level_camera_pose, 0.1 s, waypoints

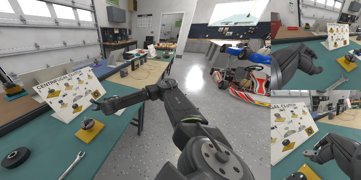R -247 419 432, -71 70 7, 10 0 99, 8, tips 12 23 104, 13 50 106, 6 37 57, -8 33 51, -17 32 46. L -424 341 42, 41 67 62, 83 1 -55, 18, tips 13 -18 105, 12 -61 106, 5 -37 62, -8 -33 55, -18 -33 50. Base. Camera 543, 0 54 84, 100 0 0
R438605358429570507510500599008t500500500i500500500m500500500r500500500l500500500 L394585261541567562583501445018t500500500i500500500m500500500r500500500l500500500 B500500500

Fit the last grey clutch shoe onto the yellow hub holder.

R430608346429570497496500600000t501515495i503485495m500500501 L394585261542567561583500444018 B500501500
